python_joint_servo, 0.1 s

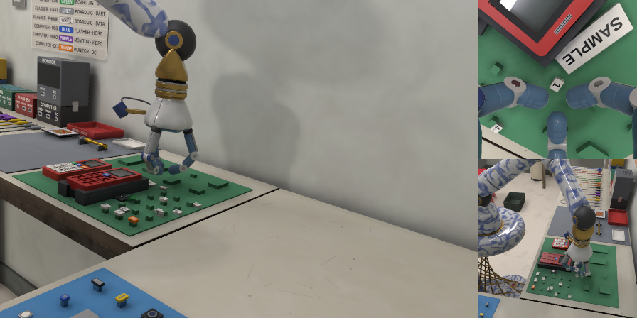R joints -11 50 -54 95 45 60 -64, 506 -210 887, -1 0 -100, 99 11 -1, 18, tips 0 -17 133, 15 9 133, -14 8 132. Torso joints 520. Base. Camera -83 -678 1122, 86 45 -24, 49 -86 13
arm.servo_j([-0.196, 0.871, -0.943, 1.662, 0.786, 1.042, -1.112])
arm.gripper.move(0.018)
arm.move_thumb(0.000, -0.017, 0.133)
arm.move_index(0.015, 0.009, 0.133)
arm.move_middle(-0.014, 0.008, 0.132)
torso.move(0.520)
base.move(0.000, 0.000, 0.000)

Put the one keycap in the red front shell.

arm.servo_j([-0.190, 0.876, -0.939, 1.654, 0.790, 1.041, -1.108])
arm.move_thumb(0.000, -0.018, 0.133)
arm.move_index(0.014, 0.008, 0.133)
arm.move_middle(-0.014, 0.008, 0.133)
